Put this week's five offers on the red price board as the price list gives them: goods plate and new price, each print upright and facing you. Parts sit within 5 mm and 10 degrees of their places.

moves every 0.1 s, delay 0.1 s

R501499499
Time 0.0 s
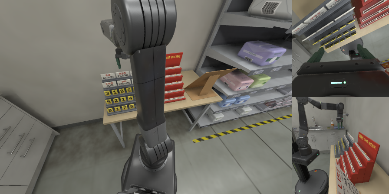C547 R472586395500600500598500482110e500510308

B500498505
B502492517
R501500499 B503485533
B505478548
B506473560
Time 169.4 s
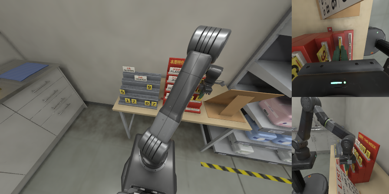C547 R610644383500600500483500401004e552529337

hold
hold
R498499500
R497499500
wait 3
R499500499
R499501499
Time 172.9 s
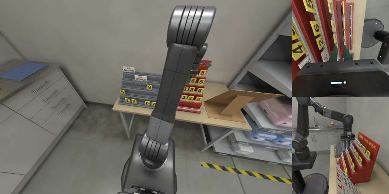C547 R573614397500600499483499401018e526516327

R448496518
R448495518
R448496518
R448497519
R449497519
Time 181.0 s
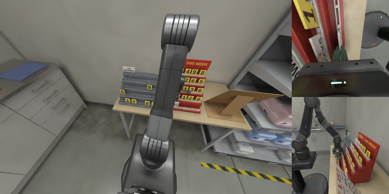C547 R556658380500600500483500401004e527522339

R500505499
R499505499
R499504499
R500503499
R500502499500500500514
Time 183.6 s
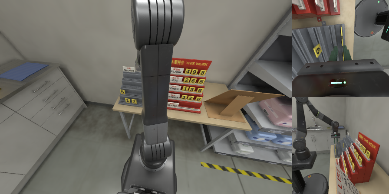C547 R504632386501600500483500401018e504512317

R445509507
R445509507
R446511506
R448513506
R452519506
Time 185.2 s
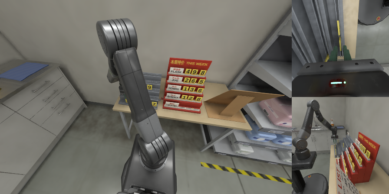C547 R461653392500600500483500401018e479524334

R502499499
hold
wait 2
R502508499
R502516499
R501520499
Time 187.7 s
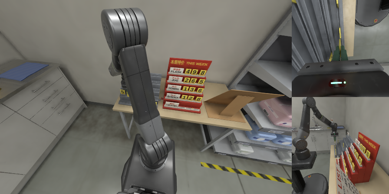C547 R471638391500600500483500401004e491516324

R551488493
R554490492
R554490492
R553490492
R553490492
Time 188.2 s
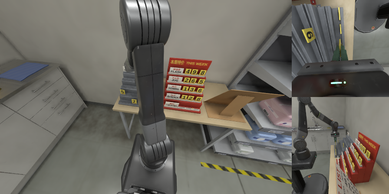C547 R499632387499600500483500401004e503512317

R553490492
R553490493
R553490493
R554491493
R554492493
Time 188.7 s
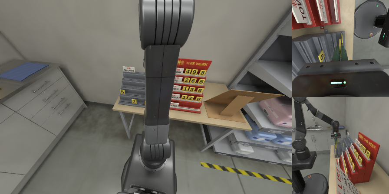C547 R527627383499600500483500401004e512510312

R554495493
R554498493
R554502493
R553508493
R551515493
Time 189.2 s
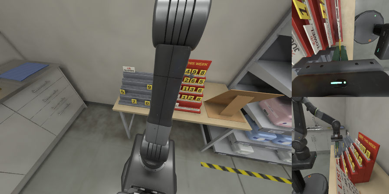C547 R556626379499600500483500401004e521511316

R546523494
R539531495
R530539497
R522543498
R512541498
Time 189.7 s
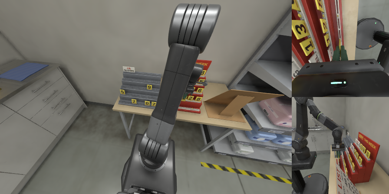C547 R577642377499600500483500401004e534519329

R505534498
R501525499
R500516499
R500507500
R499502499
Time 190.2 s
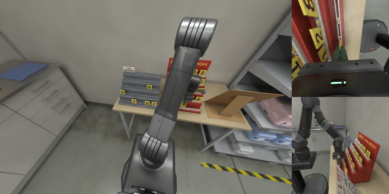C547 R579656376500600500483500401004e539524337

hold
hold
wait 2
R499499500
R498499500
hold
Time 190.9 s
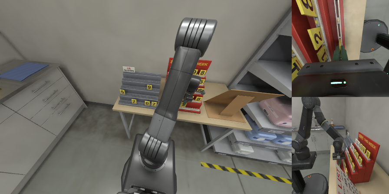C547 R579657376500600500483500401004e539524337

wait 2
R499500499
R499502499
R499504499
R500505499
R500505499
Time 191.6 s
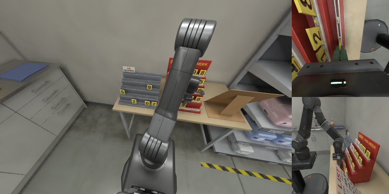C547 R579658376500600500483500401004e540525338

R499505499
R499505499
R499504499
R499503499500500500514
hold
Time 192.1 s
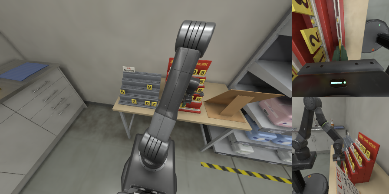C547 R579661376500600500483500401004e541526340

hold
hold
hold
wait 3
R500492499
R500482500
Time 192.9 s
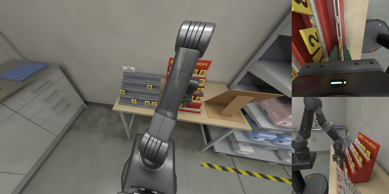C547 R579661376500600500483500401018e540526339

R498470500
R495461501
R489456504
R482458508
R473463512
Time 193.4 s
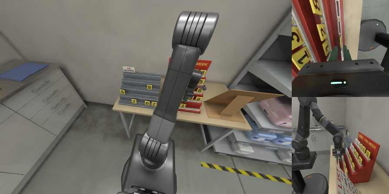C547 R576642378500600500483500401018e532517327

R466468517
R459475520
R455482521
R454487522
R453492523
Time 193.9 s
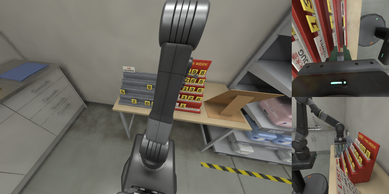C547 R556628388500600500483500401018e520514323

R452495523
R452496523
R452497524
R452498523
R454500522
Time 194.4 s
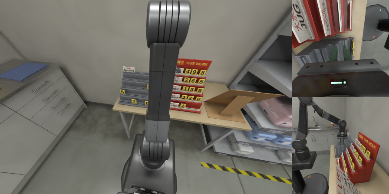C547 R530626401501600500483500401018e511515327

R457502521
R463505518
R471507514
R482510508
R492510503
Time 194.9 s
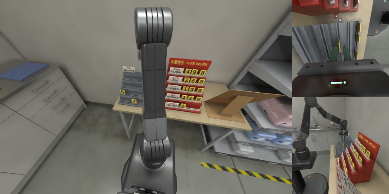C547 R510628411500600500483500401018e504519334

R498506500
hold
hold
hold
hold
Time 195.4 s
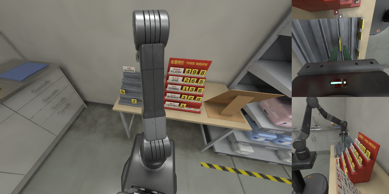C547 R509631411500600500483500401018e504519335

hold
hold
R501500498
hold
R501499499
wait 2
R500508499
R500516499
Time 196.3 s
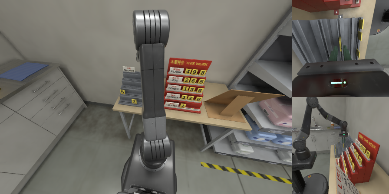C547 R509632411500600500483500401018e504520336

R500519499
R500517499500500500482
R500511499
R500505499
hold
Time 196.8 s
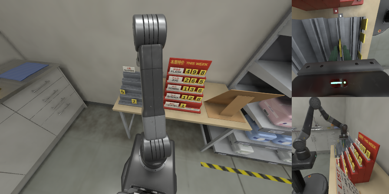C547 R509640411500600500483500401010e503522340

hold
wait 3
R500491498
R501482498
R503471498
R507466496
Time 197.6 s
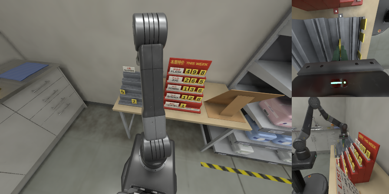C547 R509635411500600500483500401004e504520336

R517467491
R529473486
R540481481
R547488478
R550494477
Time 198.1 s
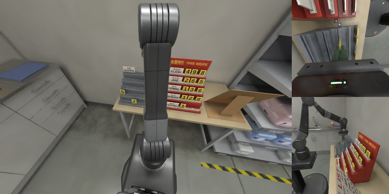C547 R524621405500600500483500401004e511514325

R550498476
R550502476
R551503476
R551504477
R550505477
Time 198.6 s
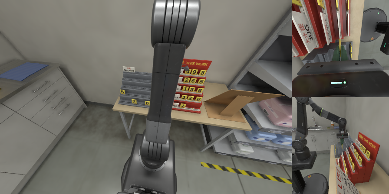C547 R551621392499600500483500401004e520513321

R550506476
R550506476
R548509477
R546513479
R539523482
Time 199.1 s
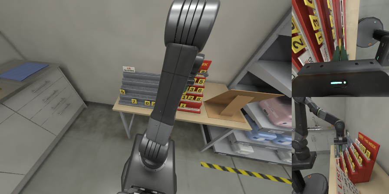C547 R577625380499600500483500401004e531515321

R532533485
R523543489
R515547493
R508543496
R503536498
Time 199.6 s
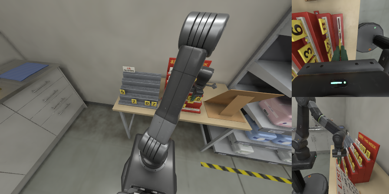C547 R591646374499600499483499401004e543523332

R500526498
R499517499
R499507499
R499501499
R499499499
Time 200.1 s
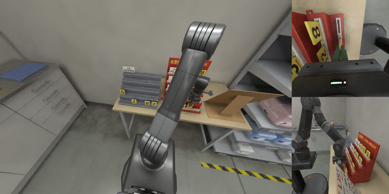C547 R592657374500600500483500401004e546526336

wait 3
R498499499
hold
hold
R499499500
hold
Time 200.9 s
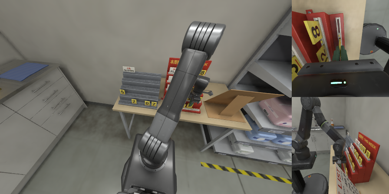C547 R592657374500600500483500401004e546526337

hold
R499500499
R499502499
R499504499
R499505499
R499505499
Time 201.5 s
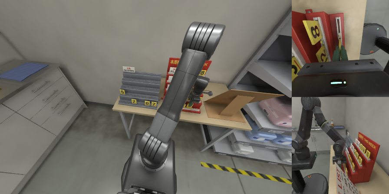C547 R592658374500600500483500401004e547527338

R499505500
R499505500
R499504499
R499502499500500500514
R499501499
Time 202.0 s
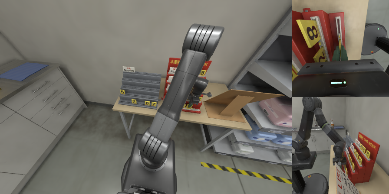C547 R591661374500600500483500401004e548528339

hold
hold
hold
hold
hold
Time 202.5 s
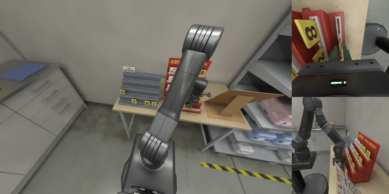C547 R591661374500600500483499401018e548528339

hold
R500491499
R499482499
R497469500
R495459501
R488455502
R479457504
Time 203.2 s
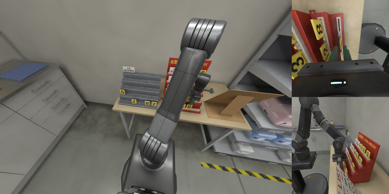C547 R590647374500600500483500401018e540521330

R469463506
R461469508
R454477510
R450484511
R448491512
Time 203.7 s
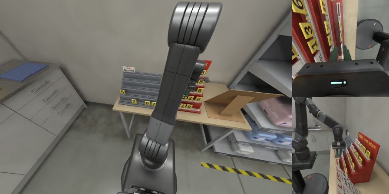C547 R571630379500600500483500401018e526513320

R447495512
R447497512
R447498512
R446498512
R446498512
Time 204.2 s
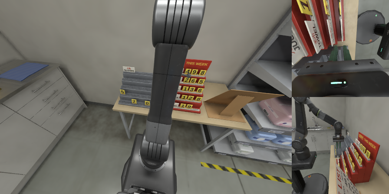C547 R542628386501600499483500401018e515512318

R447498512
R447498512
R447498513
R447498513
R447498512
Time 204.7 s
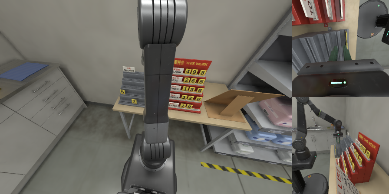C547 R514626392501600499483500401018e506512319

R447499512
R447500513
R447501513
R447502512
R447504512
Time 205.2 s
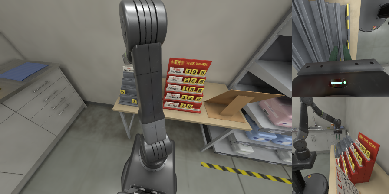C547 R485626399501600499483500401018e495515325

R448506512
R449509512
R452513511
R456517510
R466521508
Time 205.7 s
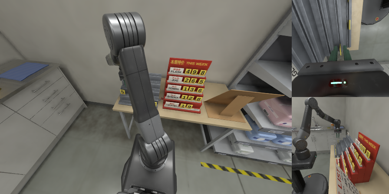C547 R458632406501600499483499401018e481523334

R478523505
R489520502
R496514500
R500507499
R501502499
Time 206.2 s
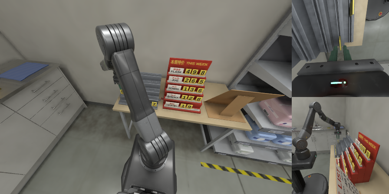C547 R449642408500600499483499401018e476528339

hold
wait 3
R502499499
hold
R502499499
hold
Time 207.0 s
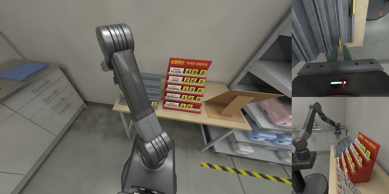C547 R449642408500600500483500401018e476528339

hold
hold
R500507499
R500515499
R500519499
R501518499501500500482
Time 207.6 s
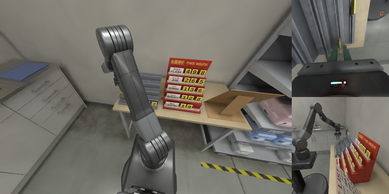C547 R449648408500600499483499401018e474530341

R501511499
R501504498500500500500
hold
hold
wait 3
R501492499
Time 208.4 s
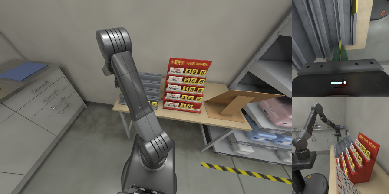C547 R449651408500600500483500401004e474531342

R501484499
R503474498
R508469497
R518471495
R529476493
